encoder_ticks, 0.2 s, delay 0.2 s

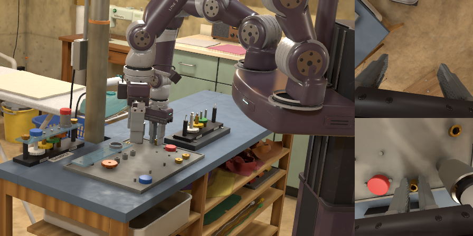R joints 46 70 10 95 0 6 82, 314 -454 27, -1 1 -100, 79 -61 -2, 20. L joints 1 23 22 100 0 35 -1, 445 192 275, 0 0 -100, 0 100 0, 94. Torso joints 895. Base. Camera 551 1513 712, -15 -95 -29, -99 13 8
2574,2839,2165,3133,2044,2112,2981,20,2056,2312,2299,3184,2049,2444,2039,94,895,0,0,2048

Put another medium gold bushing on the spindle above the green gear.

2576,2840,2165,3131,2042,2112,2982,0,2056,2312,2299,3184,2048,2445,2040,94,895,0,0,2048
